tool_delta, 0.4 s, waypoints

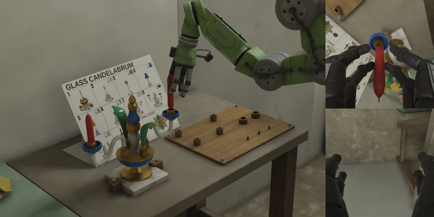R 603 717 2070, 0 100 0, -77 0 -64, 126, tips 18 -74 147, 18 74 147, -18 74 147, -18 -74 147. L 25 647 1627, -25 97 -5, 13 -2 -99, 32, tips 19 24 147, 18 -24 147, -18 -15 148, -18 15 148. Base. Camera 1692, -1 40 92, 100 3 0

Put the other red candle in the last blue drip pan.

R500500500i500500500m500500500r500500500 L501499502500499500501t500500500i500500500m500517493r500483493 B500500500
